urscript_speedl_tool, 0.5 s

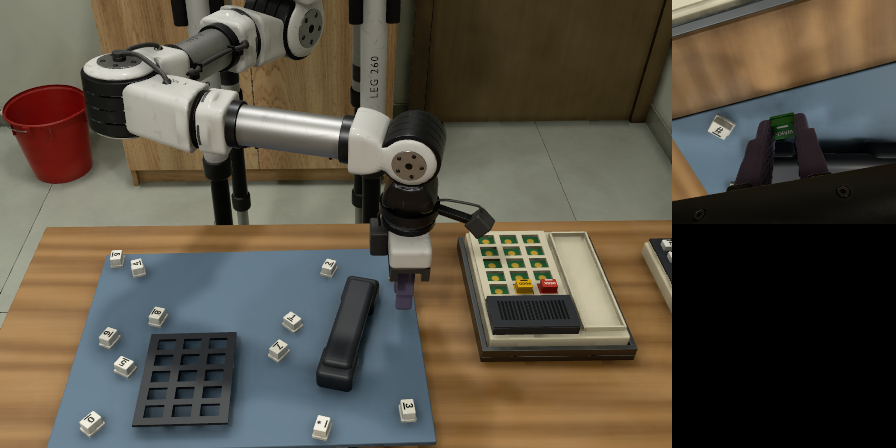R 84 671 665, 0 100 0, 0 0 -100, 19. Base. Camera 725, 0 64 77, 100 0 0

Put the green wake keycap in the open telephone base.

speedl(in_tool([0.156, -0.018, -0.036, 0.00, -0.01, -1.63]), a=5)
rq_move(220)
set_base([0.000, 0.000, 0.000])
